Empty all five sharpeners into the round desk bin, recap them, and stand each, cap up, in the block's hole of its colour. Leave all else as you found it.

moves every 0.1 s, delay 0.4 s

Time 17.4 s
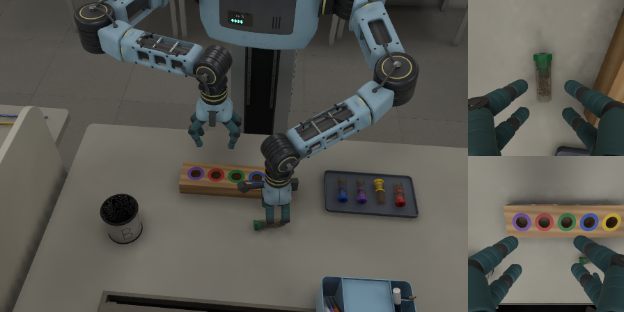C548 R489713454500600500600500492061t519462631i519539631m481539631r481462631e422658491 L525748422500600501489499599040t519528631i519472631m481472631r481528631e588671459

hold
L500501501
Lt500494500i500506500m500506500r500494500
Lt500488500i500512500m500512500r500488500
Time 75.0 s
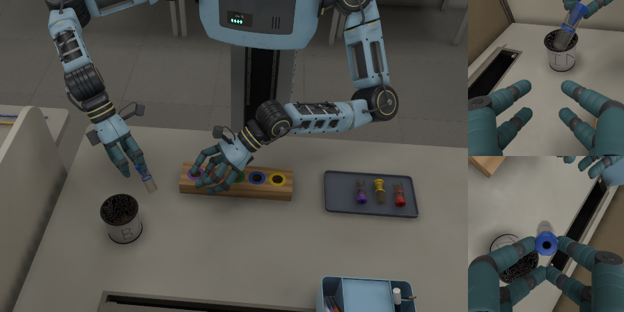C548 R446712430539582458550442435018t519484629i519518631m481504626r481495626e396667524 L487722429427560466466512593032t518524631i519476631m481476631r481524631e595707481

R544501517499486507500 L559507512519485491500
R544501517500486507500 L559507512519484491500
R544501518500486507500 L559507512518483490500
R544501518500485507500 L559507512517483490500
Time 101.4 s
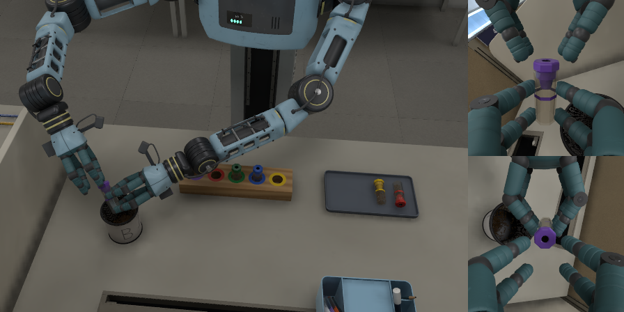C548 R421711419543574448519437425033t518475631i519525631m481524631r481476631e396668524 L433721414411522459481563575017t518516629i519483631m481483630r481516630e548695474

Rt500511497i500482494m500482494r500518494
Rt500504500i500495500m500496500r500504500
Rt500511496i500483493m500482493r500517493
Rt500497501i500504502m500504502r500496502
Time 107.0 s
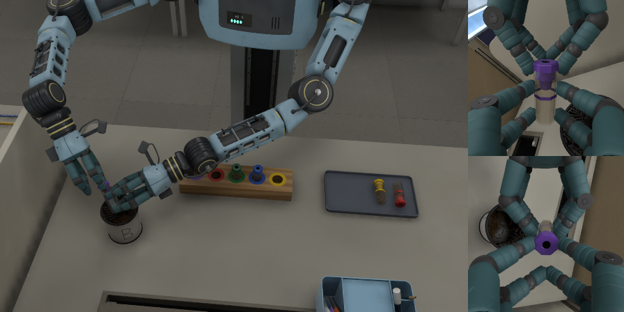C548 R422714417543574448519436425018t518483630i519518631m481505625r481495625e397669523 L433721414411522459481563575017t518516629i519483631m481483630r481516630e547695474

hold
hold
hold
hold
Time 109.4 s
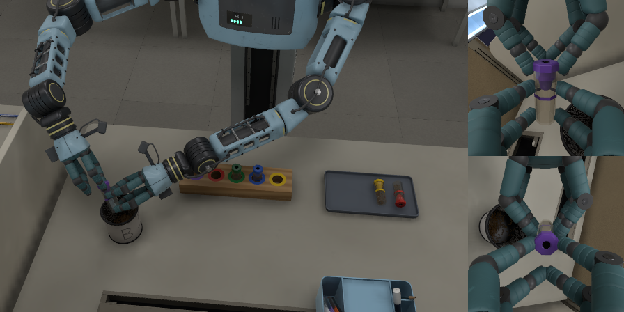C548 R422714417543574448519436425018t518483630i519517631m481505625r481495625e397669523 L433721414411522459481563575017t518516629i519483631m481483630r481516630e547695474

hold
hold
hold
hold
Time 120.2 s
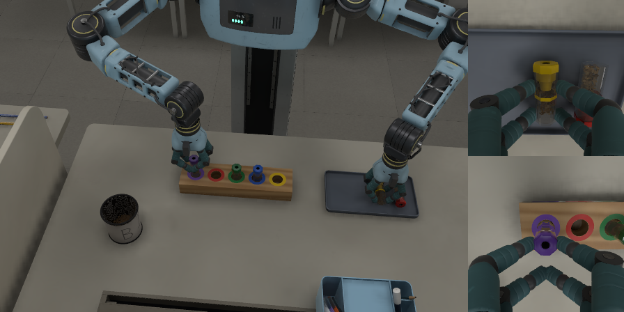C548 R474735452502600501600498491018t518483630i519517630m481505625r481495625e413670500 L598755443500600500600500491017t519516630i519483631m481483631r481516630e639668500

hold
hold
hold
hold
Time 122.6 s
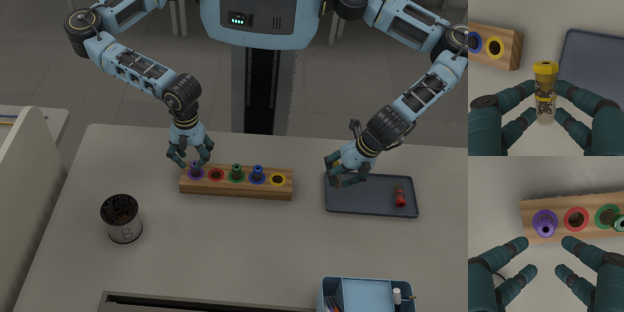C548 R472727451505600496598494479036t518473631i519526631m481522630r481478630e409667503 L559730438465593513593533515017t519516630i519483631m481483631r481516630e630673486

R469486489494515491500 L431494493497489517500
R470488489494514491500 L431494493497489517500e473518484
R470489489495514491500 L431494493496489517500e471517484
R471489489495514491500 L431494494496489516500
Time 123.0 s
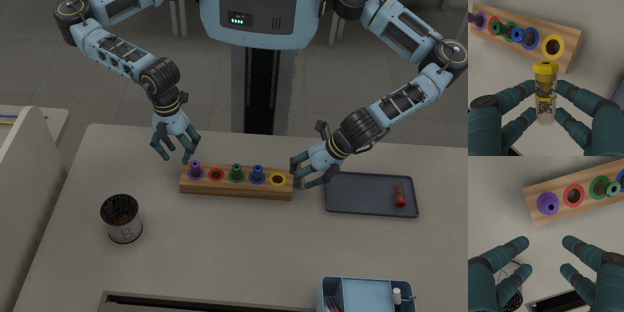C548 R464719448512598486591483462036t518474631i519526631m481525631r481475631e403665511 L536728435449586507584548525017t519516630i519483631m481483631r481516630e622679480

R472490489496513491500 L431494494495490516500
R472490490496512492500 L432494494495490516500
R474490491496512492500 L432494493494490516500
R474490491496512492500 L432495493494490516500
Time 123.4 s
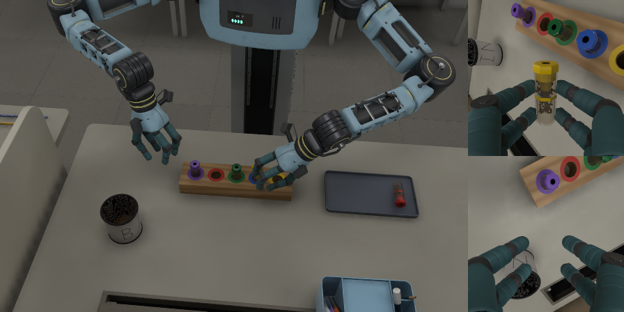C548 R454715444520595478581471449036t518474631i519526631m481526631r481474631e398665519 L513726432434575497570563533017t519516630i519483631m481483631r481516630e613685474

R476491491497511491500 L431495492493491515500
R477491491497510491500 L431495491493492515500
R477492491497510491500 L432495489492492514500
R478492492497510492500 L432496488491493514500
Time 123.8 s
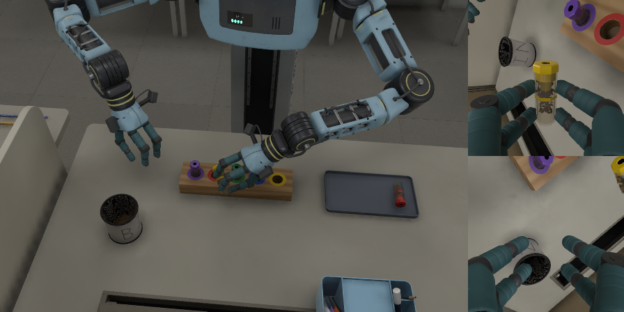C548 R445711440525592470570461440036t518474631i519526631m481526631r481474631e396665525 L490724429423562486554576536017t519516630i519483631m481483631r481516630e599692470

R479492492498510492500e498497506 L433497486489493513500
R480492492498509492500e498496506 L434498484488494513500
R481492492498508492500 L437499481487495512500
R482493493498508493500 L441500480487496510500
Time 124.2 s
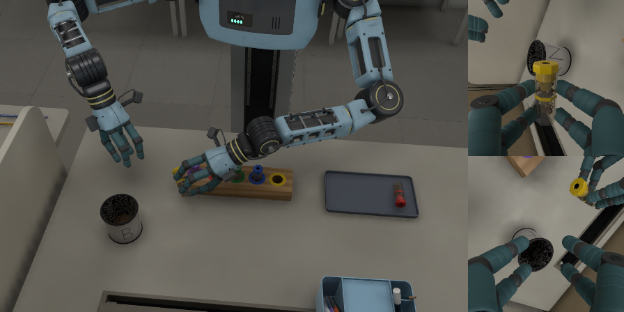C548 R437709436531588464558453433036t518474631i519526631m481526631r481474631e394665529 L466722425416548475538586535017t519516630i519483631m481483631r481516630e581699469

R483493493498508493500 L453500482488497507500
R484494493499507493500 L467500487487498504500
R485495493499507493500 L483499491473504494500
R487495492499506494500 L494498496456509484500
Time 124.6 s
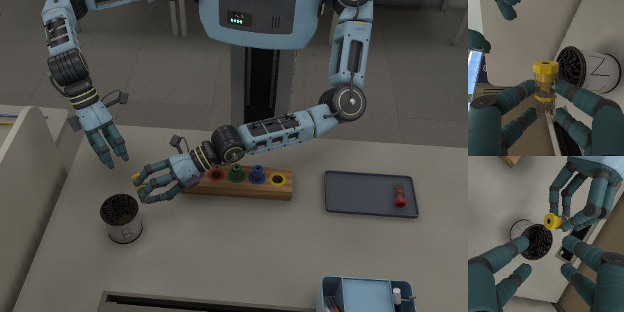C548 R430706433535584459546446429036t518474631i519526631m481526631r481474631e394664531 L444721419412531465523594525017t519516630i519483631m481483631r481516630e559699472

R488497492498506494500 L500498498444513476500
R488498492498506494500 L501499501439515472500
R489499492499505494500 L501499501437516471500
R491501492499505495500 L501499502439515472500
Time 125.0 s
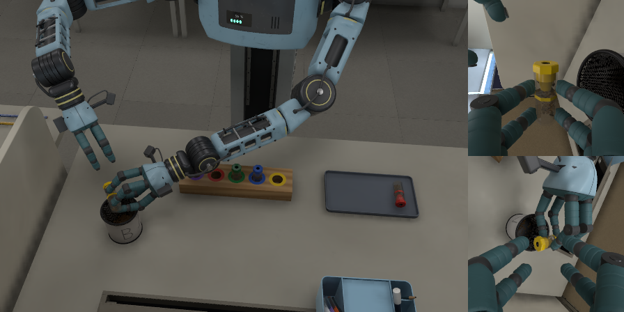C548 R424705431538581455535442426036t518474631i519526631m481526631r481474631e393664531 L432722415411523460523597504017t519516630i519483631m481483631r481516630e547692472

R494502491499505495500 L502499501454511479500
R496504491499504496500 L502499501472507487500
R499505491500503497500 L502499501490503495500
R501507491500502498500 L502499502503499502500
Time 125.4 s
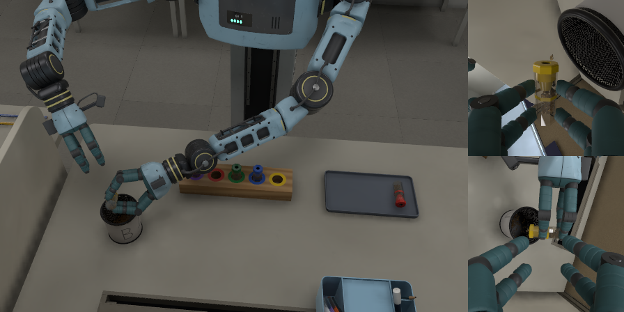C548 R420704428541577451526439425036t518474631i519526631m481526631r481474631e394665531 L432721414411522460544565438017t519516630i519483631m481483631r481516630e547691472

R503508492 L502499501523494511500
R505508493 L502499501542489520500
R505507495 L501499501555486525500
R505507496 L501499502561485528500
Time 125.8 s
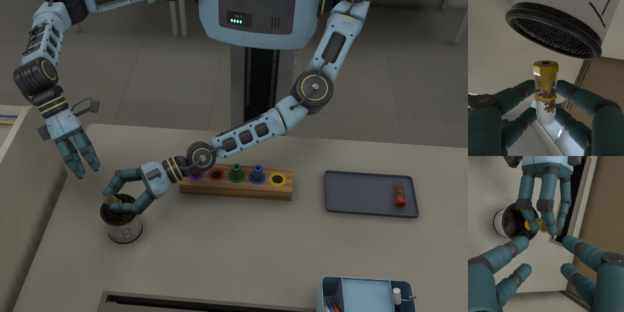C548 R418706424542575449520437425036t518474631i519526631m481526631r481474631e394666529 L432721414411522460546535418017t519516630i519483631m481483631r481516630e547691471

R505506496 L501499502562485529500
R505505497 L502499502563484529500
R504503498 L502499502563484529500
R503502499 L502499502562484529500
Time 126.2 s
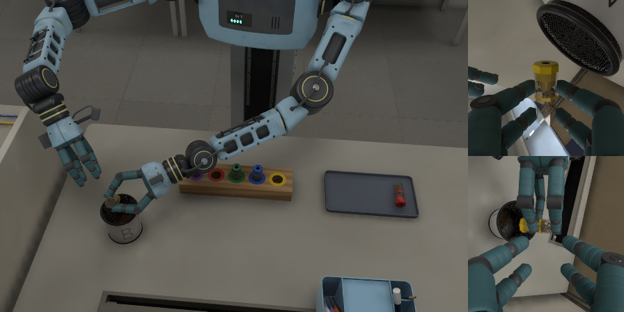C548 R419709422542575449519437424036t518474631i519526631m481526631r481474631e395667526 L432721414411522459542576450017t519516630i519483631m481483631r481516630e547692472

R503501499 L501499502562485529500
L501499502558486527500
R502500500 L502499502542490519500
L502498502523494511500
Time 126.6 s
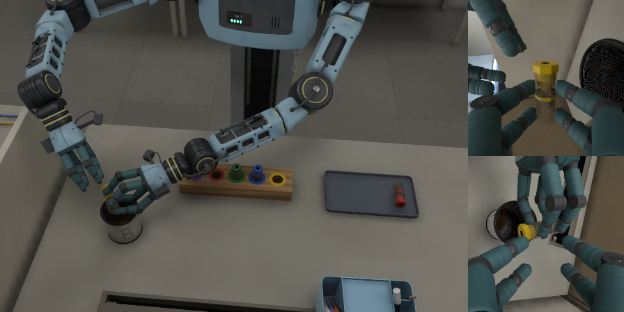C548 R420710420542575449519437424036t518474631i519526631m481526631r481474631e396668525 L432722414411522459514596523017t519516630i519483631m481483631r481516630e547694473

hold
hold
hold
hold
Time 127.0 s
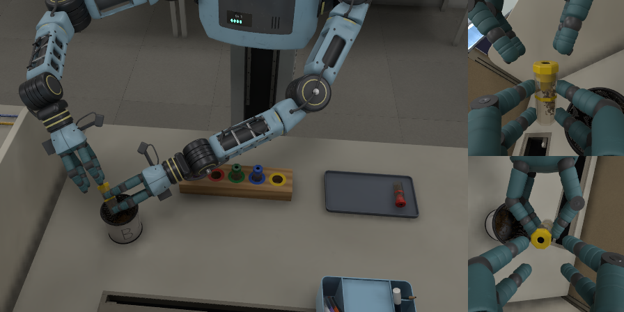C548 R420711420542575449519437424036t518474631i519526631m481526631r481474631e396668525 L432722414411522460483566573017t519516630i519483631m481483631r481516630e546696475

hold
hold
R502499501
R503499501
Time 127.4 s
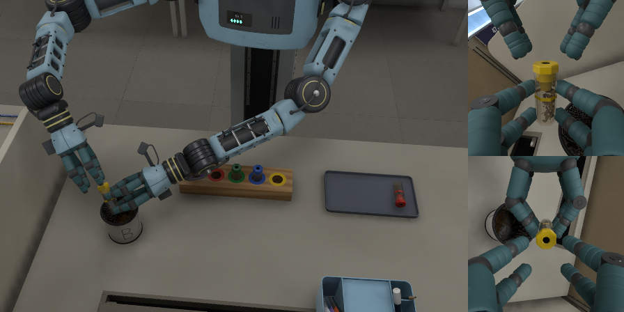C548 R420711420542575449519437425036t518474631i519526631m481526631r481474631e396668525 L432722414411522460481562576017t519516630i519483631m481483631r481516630e546696476

hold
hold
hold
hold
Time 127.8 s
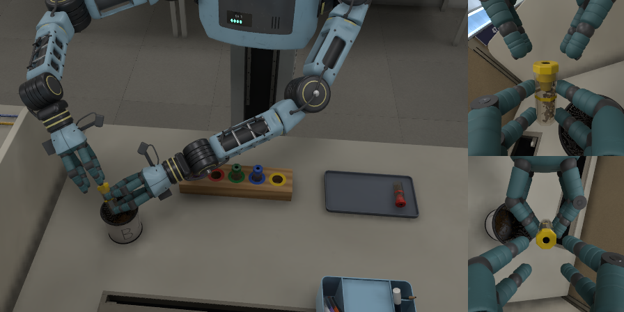C548 R421711420542575449519437425036t518474631i519526631m481526631r481474631e396668525 L432722414411522460481563576017t519516630i519483631m481483631r481516630e546696476

hold
hold
hold
hold
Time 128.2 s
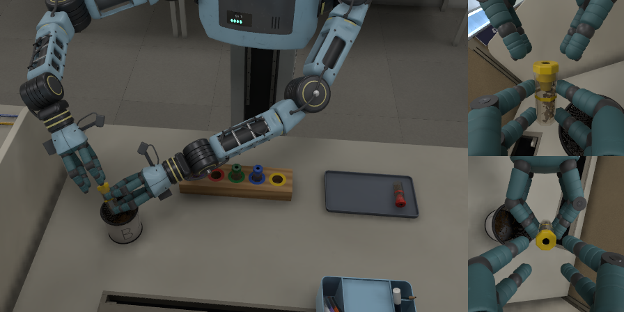C548 R421711420542575449519437425036t518474631i519526631m481526631r481474631e396668525 L432722414411522460481563576017t519516630i519483631m481483631r481516630e546696476

hold
hold
R501503497
R502508494
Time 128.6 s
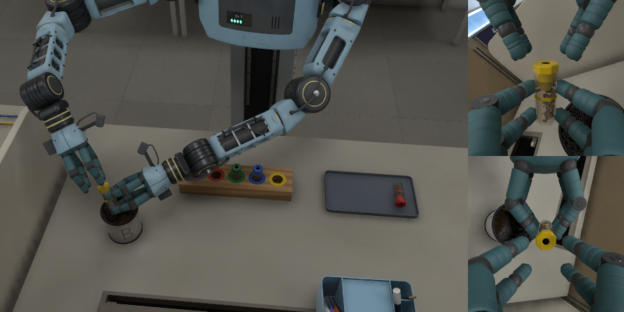C548 R421711420542575449519437425036t518474631i519526631m481526631r481474631e396668525 L432722414411522460481563576017t519516630i519483631m481483631r481516630e546696476

R503510493501500500500
R504508494
hold
R502501499500500500500
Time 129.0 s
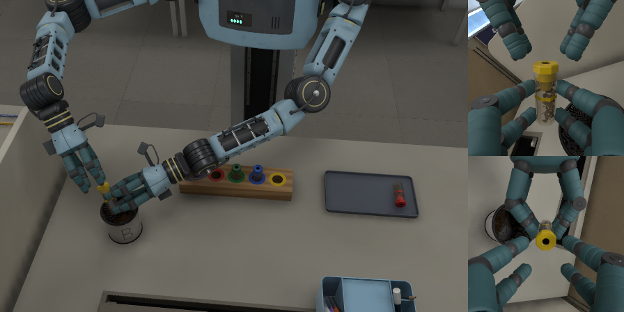C548 R421712419542575449519437425036t518474631i519526631m481526631r481474631e396669524 L432722414411522460481563576017t519516630i519483631m481483631r481516630e546696476

hold
Rt500506500i500494500m500494500r500506500
Rt500512500i500488500m500488500r500512500
Rt500512500i500488500m500488500r500512500
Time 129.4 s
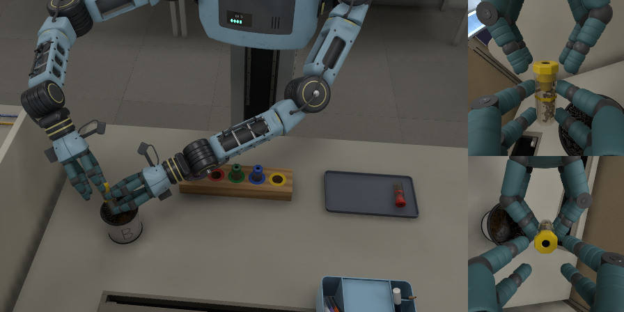C548 R422714417543575449519438424036t518474631i519526631m481526631r481474631e397669522 L432722414411522460481563576017t519516630i519483631m481483631r481516630e546696476

Rt500510497i500485495m500486495r500515495
Rt500521489i500468482m500471483r500529483
Rt500531480i500454465m500461469r500540469
Rt500532480i500455465m500467473r500532473
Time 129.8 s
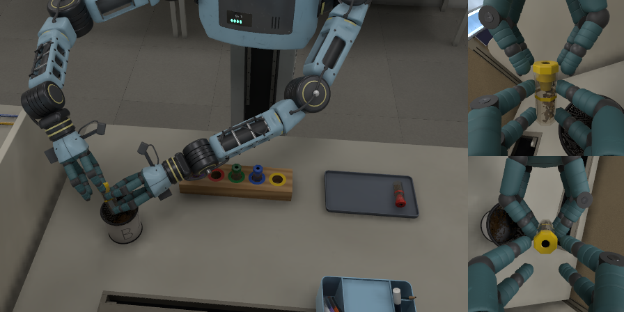C548 R422714417543575449519438424023t518481632i519520631m481519631r481481631e397670522 L432722414411522460481563576017t519516630i519483631m481483631r481516630e546696476

R500496503t501533480i500454462m500468473r500532473
R498492506i500453461r500532472
R495487509
R492483511t500532480
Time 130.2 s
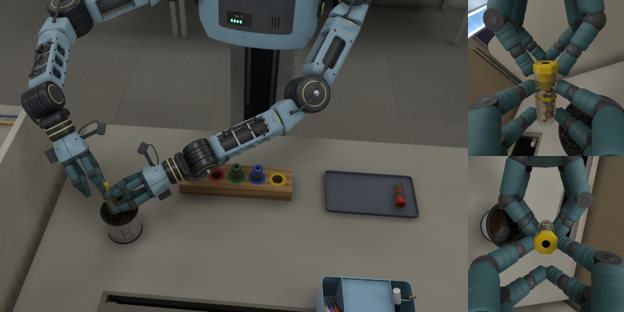C548 R422715417543575449519438424018t518483630i519517631m481505625r481495626e397670522 L432722414411522460481563576017t519516630i519483631m481483631r481516631e546696476

R489479514
R490479515 L502498502496501498500
R489480518503505498500 L502498502479505490500
R489481520506511497500 L502498502460510481500
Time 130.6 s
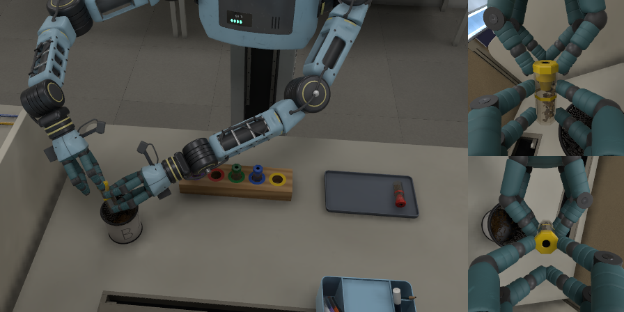C548 R421713418542575449519438424018t519483630i519517631m481505625r481495626e396669524 L432721414411522460481563576017t519516630i519483631m481483631r481516630e546696476

R491485521508516497500 L502498502445514475500
R493490519508518497500 L502499502439515472500
R495494517508518497500 L502499502437516471500
R496496515508518496500 L502499502436516471500
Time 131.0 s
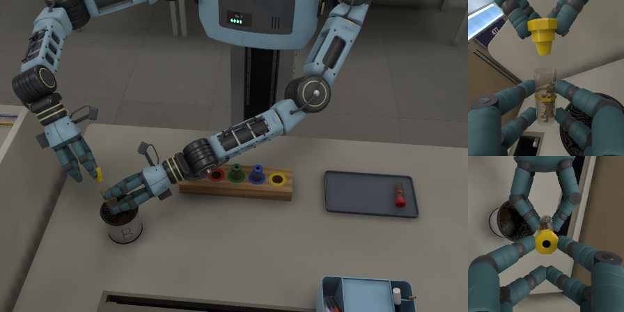C548 R417706423542575449516439423018t519483630i519517631m481505625r481495626e394666529 L432722414411522460487572568017t519516630i519483631m481483631r481516630e546695475

R496497514508519496500 L502499502436516471500
R497498513507519496500 L502499502436516471500
R497499513507519496500 L501498502436516471500
R497499513506518496500 L501498502440515472500
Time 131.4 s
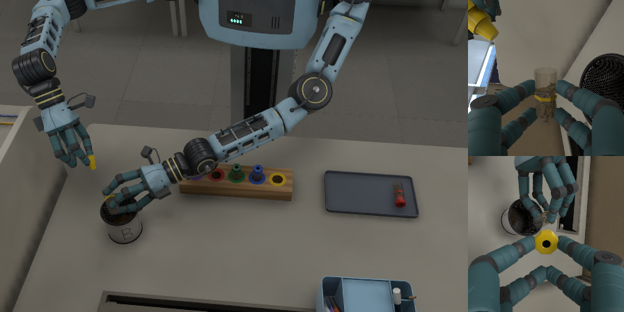C548 R414703429534579448498446416018t519483630i519517631m481505625r481495626e393664535 L432722414411522459522597505017t519516630i519483631m481483631r481516630e547692472

R498499510504513498500i501453460 L501499502457511480500
L502499501
R501499502501502500500
L502499501498500499500
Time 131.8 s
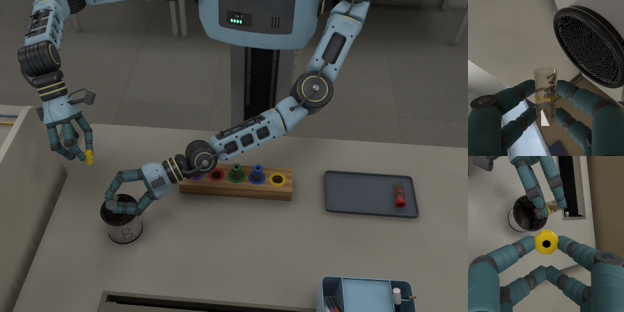C548 R412703434527581448476454415018t519483630i519517631m481505625r481495626e392662539 L432721414411522459545562435017t519516630i519483631m481483631r481516630e547691472

hold
hold
hold
Rt499531481i501453459
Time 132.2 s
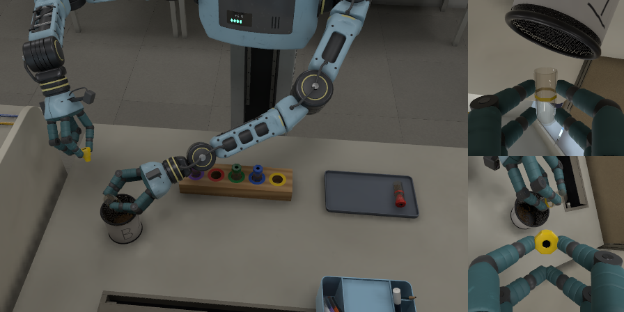C548 R411703435523583449468456416018t519483630i519517631m481505625r481495626e392662540 L432721414411522460546534418017t519516630i519483631m481483631r481516630e547691471

Ri501453459
Ri501453459 L502499501
Ri501453460 L503499501
Ri501453460
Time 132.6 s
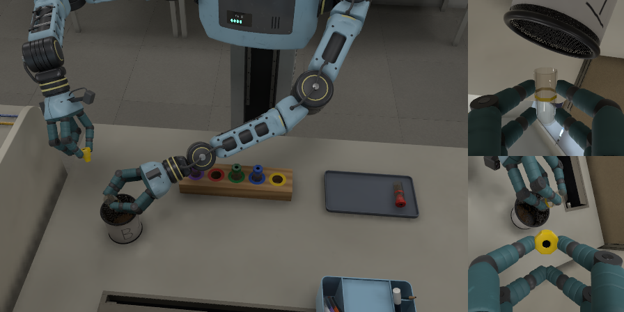C548 R411703435523583449468457416018t519483630i519517631m481505625r481496626e392662540 L432721414411522459546534418017t519516630i519483631m481483631r481516630e548691471

Ri501453460
Ri501453460 L502499502
Ri501453459
Ri501453459
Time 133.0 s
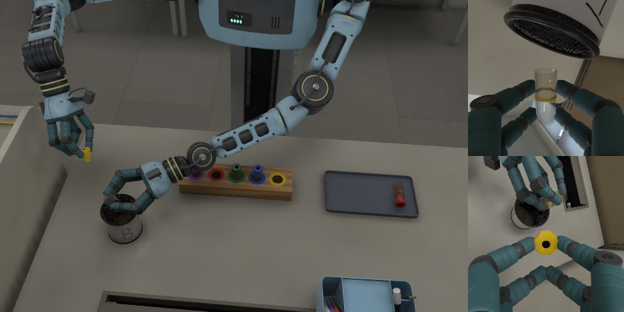C548 R411703435523583449468457416018t518483630i519517631m481505625r481495626e392662540 L433721414411522459546534418017t519516630i519483631m481483631r481516630e548691471

Ri501453459
Ri501453459
Ri501453459
Ri501453459
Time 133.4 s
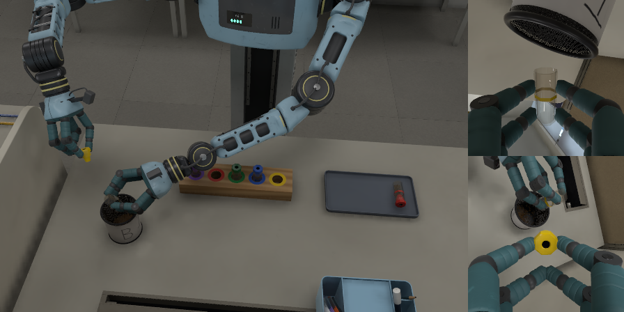C548 R411703435523583449469457416018t518483630i519517631m481505625r481496626e392662540 L433721414411522459546534418017t519516630i519483631m481483631r481516630e548691471

Ri501453459
hold
R502499500 L501499501513497506500
R504499498 L501499501532492515500
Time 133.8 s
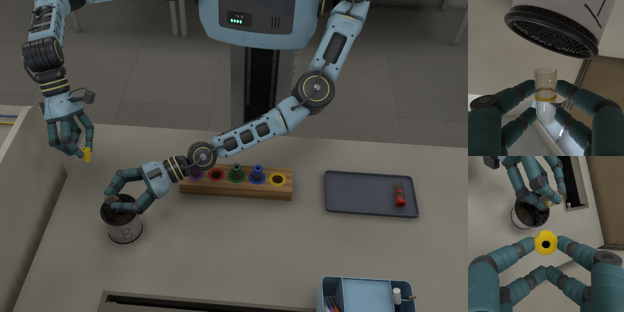C548 R411703435523583449469457416018t518483630i519517631m481505625r481495626e392662540 L433721414411522459546534418017t519516630i519483631m481483631r481516630e548691471

R506499495 L501499501550487523500
R509499492e501497489 L502499501559485528500
R511500489e502497488 L502499501563484529500
R513500487e503500485 L502499501564484530500
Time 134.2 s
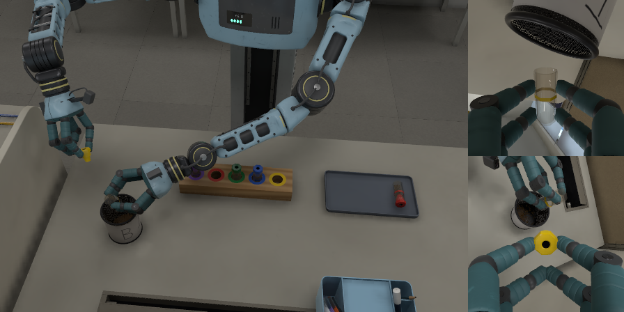C548 R411703435523583449469457416018t518483630i519517631m481505625r481496626e392662539 L433721414411522459546541422017t519516630i519483631m481483631r481516630e548691471

R513503487 L501498502564484530500
R513505486 L501499502563484530500
R513508486 L501499502563484529500
R512511486 L502499502563484529500
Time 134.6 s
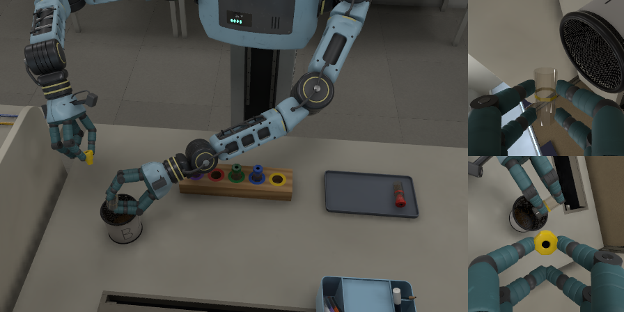C548 R414703432524583449468457416018t518483630i519517631m481505625r481495626e392662536 L433722414411522459534591475017t519516630i519483631m481483631r481516630e548693472

R511513487 L502498502551488524500
R509514489 L502499502531492515500
R506514491
R505513492
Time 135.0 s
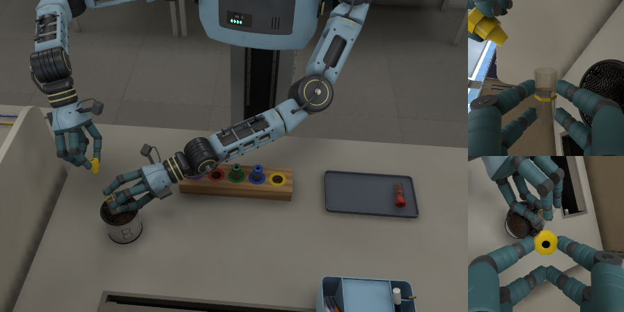C548 R418705427524583449469457415018t518483630i519517631m481505625r481496626e394663530 L433722414411522459500587549017t519516630i519483631m481483631r481516630e547696475

R503510494
R503508495
R503506496499498501500
R502504497498495503500
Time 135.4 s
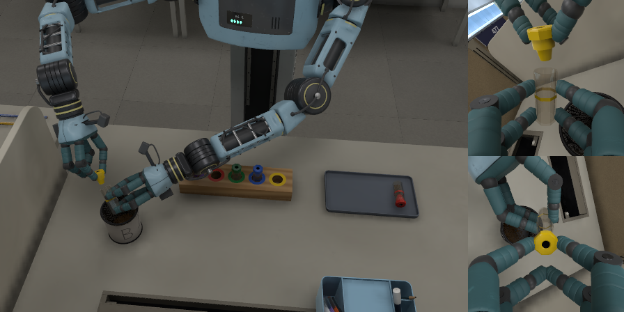C548 R420710423524583449469457415018t518483630i519517631m481505625r481496626e395665527 L433722414411522459481562576017t519516630i519483631m481483631r481516630e546698477

R503502497497491506500
R503499497496486509500t501531482i501453458
R504497497495483512500
R504496497494481513500
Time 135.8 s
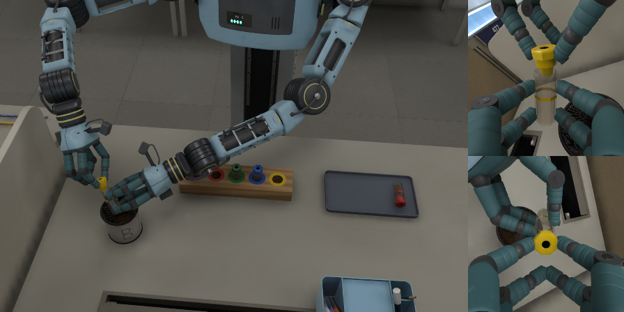C548 R421713421524583449470456415018t518483630i519517631m481505625r481495626e396666525 L433722414411522459481562576017t519516630i519483631m481483631r481516630e546698477

R504497497494480511500
R503498497493479507500
R501500497493480503500
R500502496493481499500
